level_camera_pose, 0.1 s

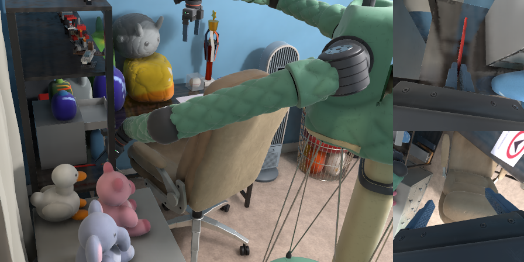R 16 536 1806, 0 100 0, 39 0 92, 110. L -340 1013 1495, -65 74 -20, -29 0 96, 7. Camera 1074, 4 49 87, 100 -7 0
R504634701500600500539500592110 L415753624435574480471500596007

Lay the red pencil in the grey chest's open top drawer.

L415752624435573480471501596000
